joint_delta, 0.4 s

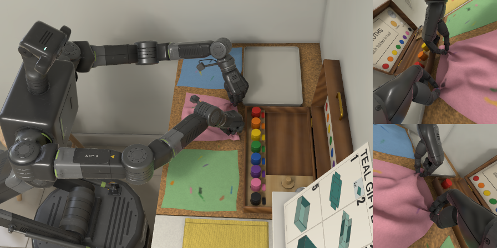R joints 93 -1 -92 53 -105 48 -162, 650 117 14, 0 1 -100, 75 66 1, 0, tips 16 41 123, 23 55 125, 6 55 124, -10 43 56, -22 42 51. L joints 70 33 -37 60 76 -76 -45, 658 263 15, 1 -1 -100, -57 82 -1, 0, tips 15 -39 123, 16 -56 124, 7 -44 65, -10 -42 57, -22 -41 52. Torso joints 172. Base. Camera 713 -1015 1433, -12 63 -77, 99 10 -8

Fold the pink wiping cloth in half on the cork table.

R504508496519489498516500t500506498i499497499m500496499r500500500l500501500 L500506504512501499504500t501498500i501502499m500500500r500500501l500500500 B500500500
